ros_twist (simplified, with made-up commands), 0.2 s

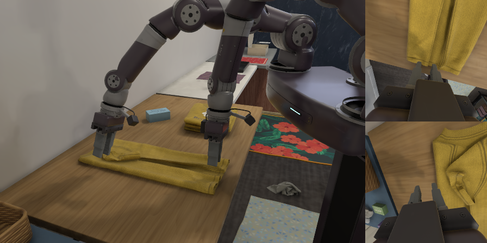R 643 -124 78, 29 18 -94, -42 -86 -29, 30. L 307 -60 71, 7 14 -99, -43 -89 -15, 26. Base. Camera 457 640 504, -7 -91 -40, -100 8 0

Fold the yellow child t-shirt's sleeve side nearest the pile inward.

right_twist: {linear: {x: 0.000, y: 0.000, z: 0.000}, angular: {x: 0.00, y: 0.00, z: 0.00}}
right_gripper: {position: 0.030}
left_twist: {linear: {x: 0.013, y: -0.014, z: -0.003}, angular: {x: -0.05, y: 0.02, z: -0.01}}
left_gripper: {position: 0.037}
cmd_vel: {linear: {x: 0.000, y: 0.000}, angular: {z: 0.00}}
